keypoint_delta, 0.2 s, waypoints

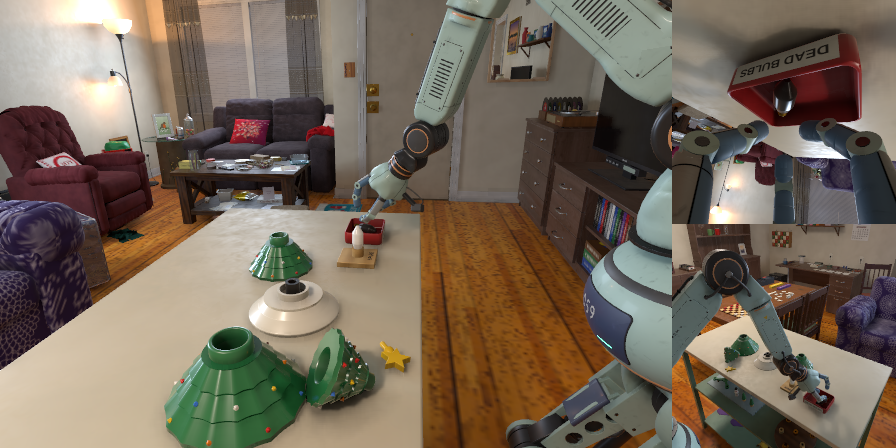R 64 309 955, -47 76 46, -84 -22 -49, 33, tips 0 -25 147, 21 12 146, -21 12 147. Base. Camera 1176, -1 34 94, 100 3 0

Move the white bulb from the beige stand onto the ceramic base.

R502480482495494507497506485t500500500i499500500m500500500 B501500500
